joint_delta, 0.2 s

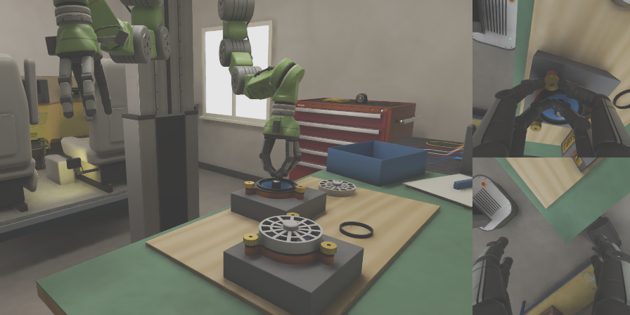R joints 53 -24 97 45 127 149 108, 357 -503 284, 15 2 -99, 78 -61 11, 126, tips 18 -74 147, 18 74 147, -18 74 147, -18 -74 147. L joints -30 -2 46 56 45 -114 -98, 477 -64 96, 4 -17 -99, 97 25 0, 16, tips 18 16 145, 18 -16 146, -18 -5 145, -18 4 145. Torso joints 807. Base. Camera 1002 -805 351, -65 72 -23, 74 67 1

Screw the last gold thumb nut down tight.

Rr500500500 L502507497497512488455485t500461473i500553455m500547452r500450450 B500500500
